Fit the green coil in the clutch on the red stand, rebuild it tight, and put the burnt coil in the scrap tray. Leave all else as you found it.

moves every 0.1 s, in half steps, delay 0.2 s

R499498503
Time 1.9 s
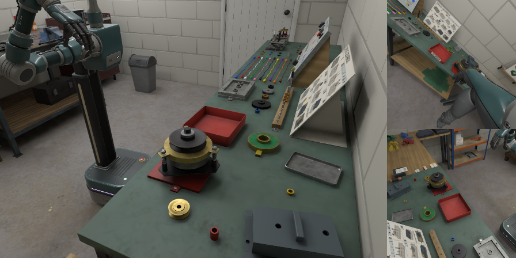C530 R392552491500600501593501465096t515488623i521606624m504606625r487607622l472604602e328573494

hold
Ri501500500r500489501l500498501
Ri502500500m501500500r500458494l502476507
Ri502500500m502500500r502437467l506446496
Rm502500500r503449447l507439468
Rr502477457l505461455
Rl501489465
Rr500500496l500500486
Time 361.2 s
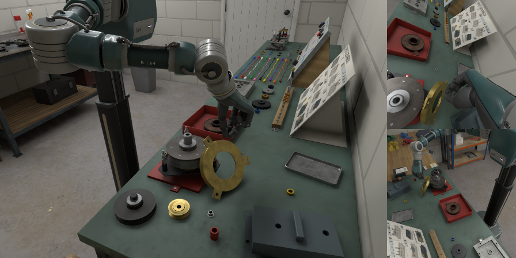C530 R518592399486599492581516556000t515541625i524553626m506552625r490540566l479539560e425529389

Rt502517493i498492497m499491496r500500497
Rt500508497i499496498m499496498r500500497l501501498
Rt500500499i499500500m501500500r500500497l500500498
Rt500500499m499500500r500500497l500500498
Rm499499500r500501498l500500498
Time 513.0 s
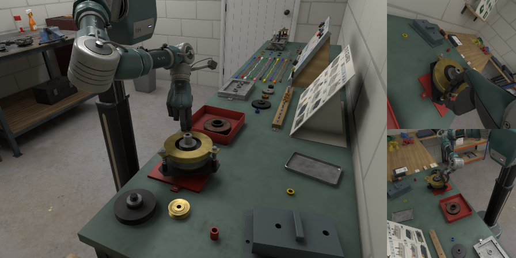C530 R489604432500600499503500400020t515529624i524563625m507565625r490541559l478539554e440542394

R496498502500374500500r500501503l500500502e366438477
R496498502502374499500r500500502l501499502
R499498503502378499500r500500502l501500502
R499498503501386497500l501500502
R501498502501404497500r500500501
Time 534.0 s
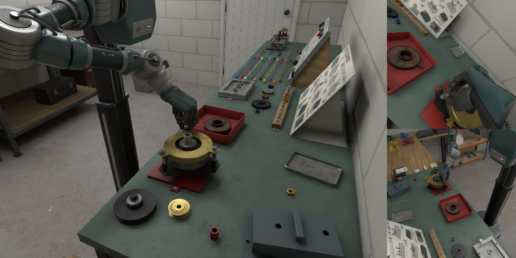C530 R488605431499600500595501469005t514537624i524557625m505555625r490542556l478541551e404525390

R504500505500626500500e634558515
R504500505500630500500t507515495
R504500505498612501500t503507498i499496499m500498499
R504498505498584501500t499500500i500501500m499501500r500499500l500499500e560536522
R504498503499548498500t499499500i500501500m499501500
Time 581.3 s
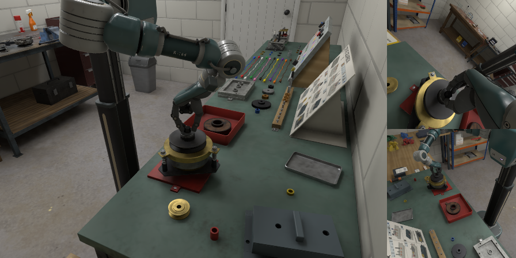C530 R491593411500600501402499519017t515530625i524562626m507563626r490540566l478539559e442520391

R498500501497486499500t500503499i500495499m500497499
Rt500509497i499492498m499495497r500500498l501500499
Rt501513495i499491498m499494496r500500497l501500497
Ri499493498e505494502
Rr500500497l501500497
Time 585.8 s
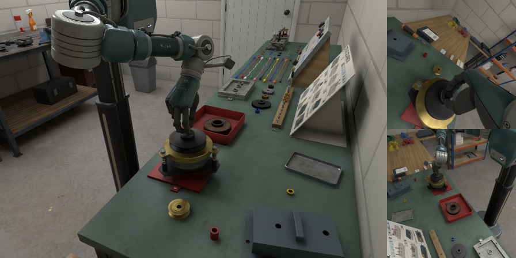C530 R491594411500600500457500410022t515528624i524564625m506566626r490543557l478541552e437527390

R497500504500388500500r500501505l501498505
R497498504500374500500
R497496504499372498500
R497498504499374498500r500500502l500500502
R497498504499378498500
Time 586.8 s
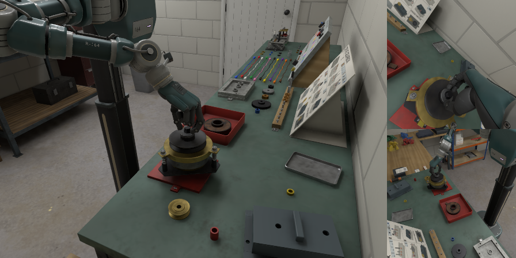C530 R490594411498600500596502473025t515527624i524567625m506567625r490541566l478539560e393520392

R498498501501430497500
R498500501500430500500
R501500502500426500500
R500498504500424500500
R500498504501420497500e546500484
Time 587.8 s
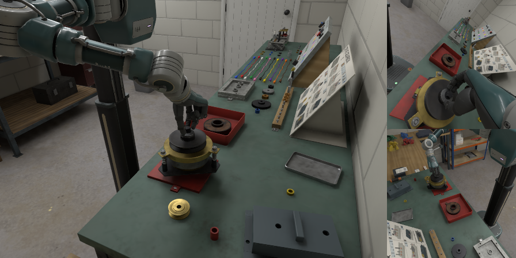C530 R490594410499600500538501593025t515527624i524567625m506567625r490540566l478539560e406520389

R497498504500370500500e609498504
R497500504498370501500
R499500503498372501500t500503500i500497500m500498500
R500500504498372501500t500505500i500495500m500495500e574496515
R499500503498374501500t500505500i500494500
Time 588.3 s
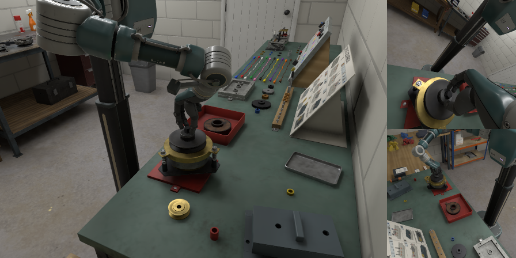C530 R491594411500600500434500575025t515527624i524567625m506567625r490540566l478539560e432520389

R499498503496396502500t500505500i500494500m500495500
R499500503496426502500t500505500i500499500m500495500
R499500503497460499500t500504500m500495500
Rt500502499i499497499m500499499
Rt500507497i499493498m500497498r500500498l501500498
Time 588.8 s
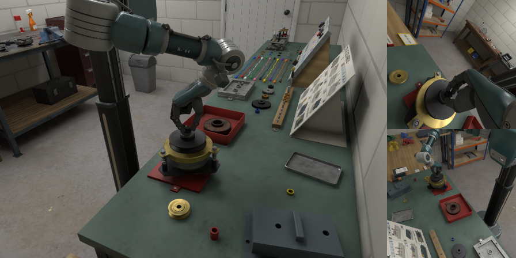C530 R491594411499600500400499499013t515533625i524561626m506561626r490540566l478539560e445519392

Rt501512496i499491498m500495497r500500497
Ri499493498l501500497
R499498503500510500500r500500497l501500497e500496500
R499500503500528500500t500511497m500494498r500500497e495496498
R499500503500558500500l500500497
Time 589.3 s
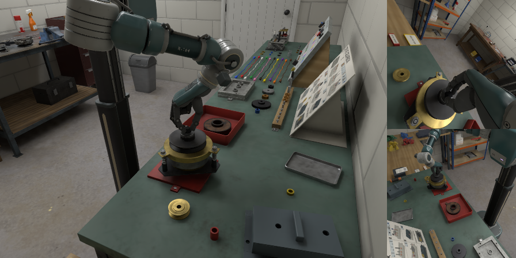C530 R491594411500600500400500496010t515534624i524559626m506561625r491540564l479539557e445519392

R499500503500592500500r500500497
R499500503500616500500l500500498e452512488
R497498504500626500500t502511496m500493497r499500497l500501498
R497498504499628498500t503513496i498494498r499501498e417502485
R497498504499628498500t502511496i499495498m500494497
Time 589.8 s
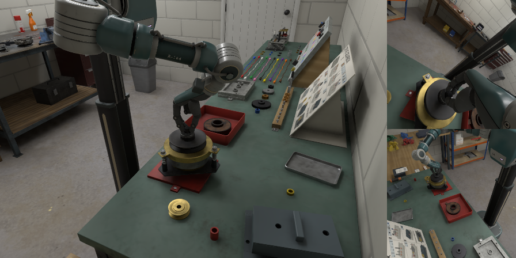C530 R491594410499600500420500561010t514535624i524559625m506561625r491540559l479539554e440520390

R497498504500628500500t502512496r500501499l500501499
R499500503500628500500t502511496r500501499e388494499
R499498503500628500500t502513496m500493497l500501499
R499498503499628498500t503514495i498494498m500492497r500501499l500501499
R500498504499620498500t502513496m500493497r500501499
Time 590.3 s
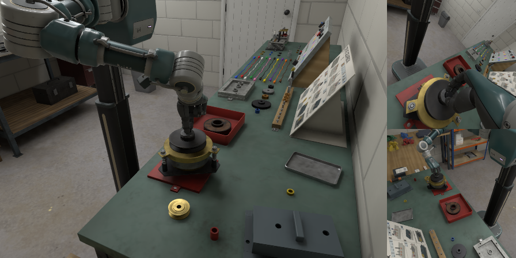C530 R491594410499600500519501598010t514534624i525558625m506561625r490541557l478541552e416521388

R500498504499602498500t503514495m500492496
R500498504500586500500t503516495i498493498m499491496r500502499
R500498504500578500500
R500498504500574500500t503514495m500492497
R500498504500572500500t502511497i499495499m500494498
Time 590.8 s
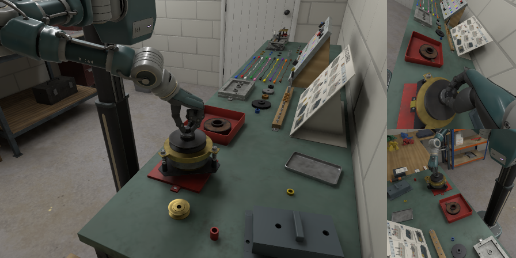C530 R490594410499600500589501546010t515534624i524558625m506561625r490543556l478542551e395520392

R500500504500570500500t502512496i499495498
R500500504500572500500t502513496m500493497
R500500504500576500500t503515495i498494498
R500500504500580500500t504517494m500492496
R500500504498586501500
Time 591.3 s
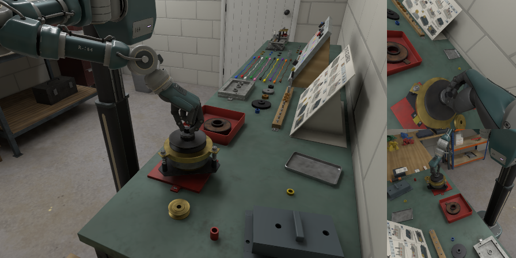C530 R490594411499600500599501486010t514534624i524558625m506560625r490543556l478542551e390520393

R502500504499600503500e580508476
R502500504499616503500i499493497m500491496
R501500502499626503500e635508481
R501500502498628501500
R501500502499630503500
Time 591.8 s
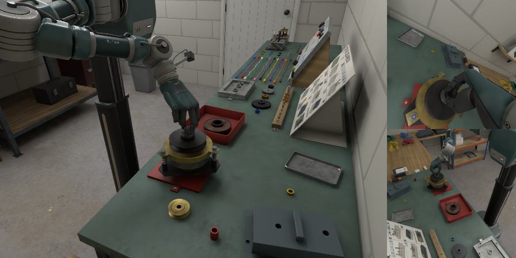C530 R491594411500600501555500417010t514535624i524558625m506561625r490543556l478542551e406522389

R501498502499624503500t503512497i499496499m500494498
R501498502499598503500t501503499i500499500m500498499e575520512
R499498503499566503500t501499500i500501500m500501500
R499498503501534502500t501499500i500502500m500501500
Rt501498500i500503500m500502500
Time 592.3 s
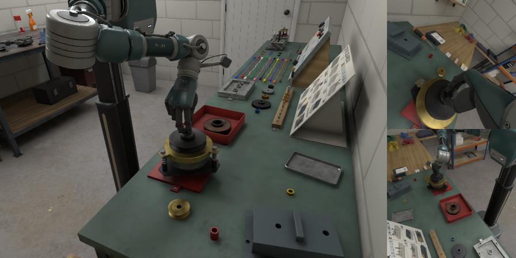C530 R491594411501600499462500407011t513534624i524558625m506562625r490543556l478542551e434527390

R497500504501500502500t500498500i500503500m500502500
R497500504499494503500t501495500i500506500m500505500r500499502l500499501
R497500504498478501500i499506500m500504500r500498504l500499504
R499498503500456500500m500502500r500496505l500499503
R498498501502420499500r500498506l501499505e442480491
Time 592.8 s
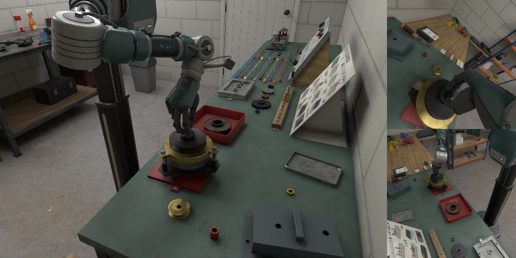C530 R491594411500600500456499410021t514530624i524564625m506566625r490543557l478541551e437528390

R496498502500390500500t500499500r500500504
R495498504500374500500r500501503l500500503
R495498504500372500500r500500502l500500502
R499498503499374498500r500500502
R499498503499378498500
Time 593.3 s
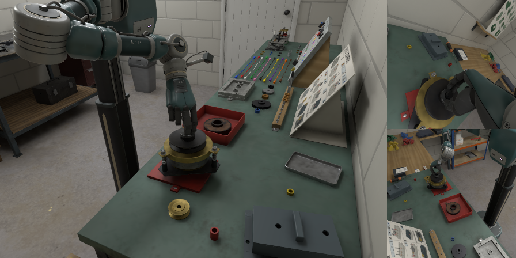C530 R491594411499600500535501406025t515527624i524567625m506567625r490541564l478540557e420524388

R499498503501392497500r500500501l500500501
R500496500501408497500
R500498500501418497500
R501498502501422497500l501499501
R500498500502428499500
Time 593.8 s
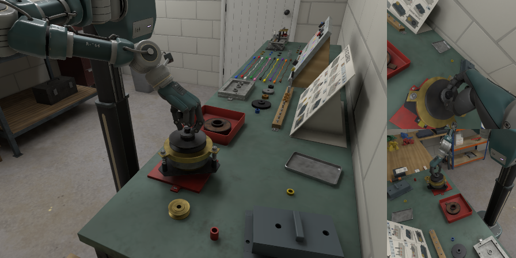C530 R490594411498600500596501472025t515527624i524567625m506567625r490540566l478540559e394520392

R500498500500430500500
R501498502499430498500
R500498504499428498500
R500498504500424500500
R500498504502422499500
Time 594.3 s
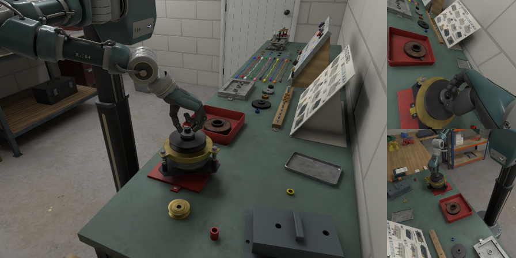C530 R491594410499600500594501533025t515527624i524567625m506567625r490540566l479539560e391520393

R500500504502408499500
R499500503500390500500e588496479
R500498504500376500500
R502496504500372500500
R498500505500370500500e616506496
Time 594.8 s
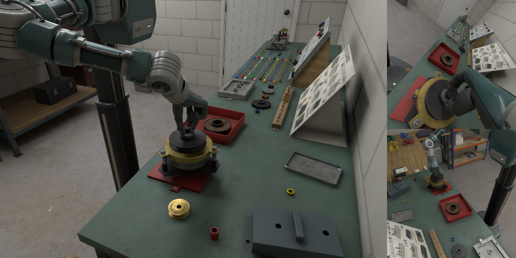C530 R490594410499600500542501591025t515527624i524567625m506567625r490540566l479539560e404521389

R499500503500370500500
R499498503498370501500e607496510
R497500504498370501500m500499500
R499500503498370501500t500504500i500496500m500495500e579488515
R497500504498372501500
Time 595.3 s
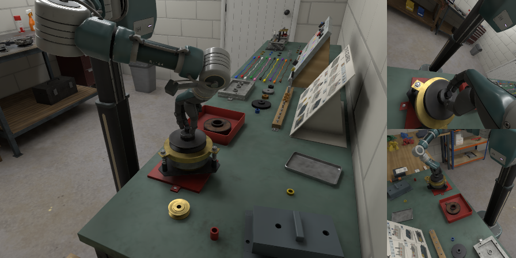C530 R491594411500600501438499578025t515527624i524567625m506567625r490540566l479539560e431521389

R499498503496392500500t500504500i500496500m500495500
R499498503497420499500t500503500i500495500m500495500
R498500501498454501500t500503500m500495500
Rt500503500i501500500m500495500
Rt500501501i500501500m500500499
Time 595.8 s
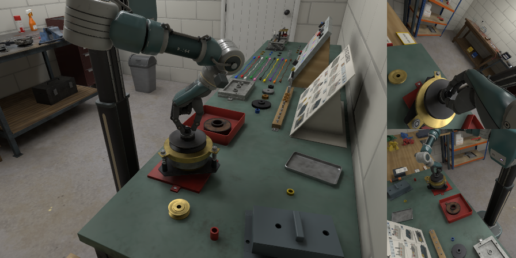C530 R491594411500600500400500500014t515532624i524562626m506560626r490540566l479539560e444519391

Rt501505499i499496499m500497498l500500499
Rt501511496i499492498m500494497r500500497l500500498
R499498503499506498500t502516494i498490497m499490496l501500497
R499498503499524498500r500500497
R500498500499550498500r500500497l501500497e489498496
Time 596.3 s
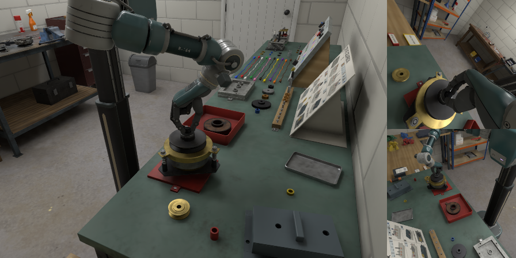C530 R491594411499600500400499496011t515534624i524560625m506560626r490540564l479539558e445519392

R498498501500586500500t502511497i499494498m500493497
R498498501500614500500r500500497l500500498
R498500501500628500500t503512496i499493498m500492496r499500497l500500498e435508485
R498498501499630498500t503514495m500491496l500500498
R498498501497630499500i499492498r500501498l500501498
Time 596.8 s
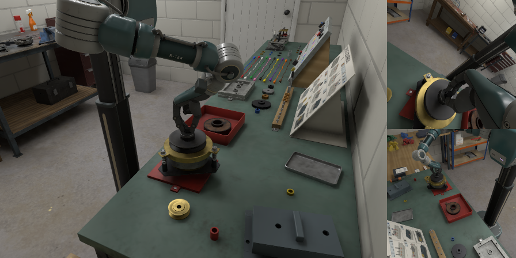C530 R491594411499600500418499557010t514534624i524560625m506559626r491540560l479539555e440520390

R496498502500630500500t503514495i499492497r500501498
R497498504500630500500l500501499e387496497
R497498504500630500500
R497498504499630498500r500501499l500501499
R497498504499622498500
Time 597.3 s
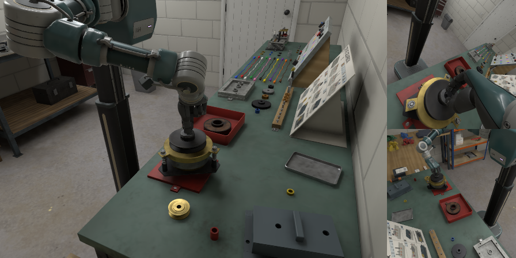C530 R491594410499600500514500599010t514534624i524559625m506559626r490541557l479540552e418521388

R497498504499604498500
R497498504500588500500t504514495m500490495r499502499l500501499
R498498505500578500500
R498498505500574500500
R496498506500572500500
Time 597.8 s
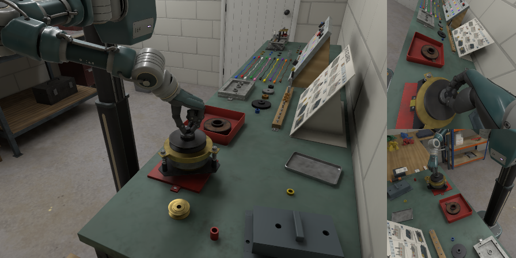C530 R491594410499600500587501549010t514534624i524559625m506559626r490543556l478542551e395520392

R497498508498570501500
R497498508498570501500
R499498507500574500500
R499498507500578500500
R499498507500582500500
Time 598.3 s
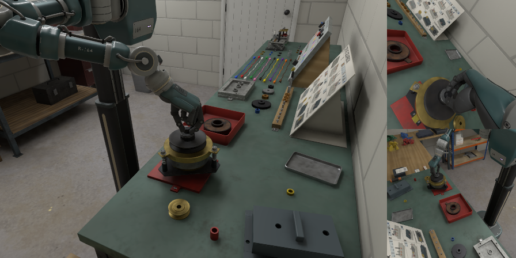C530 R490594410499600500599501489010t514534624i524559625m507559626r490543556l478542551e390520393

R502498508498594501500e572506478
R502498508498610501500e606504475
R504498507498622501500e634508479
R503498505500628500500e638518490
R503498505498630501500
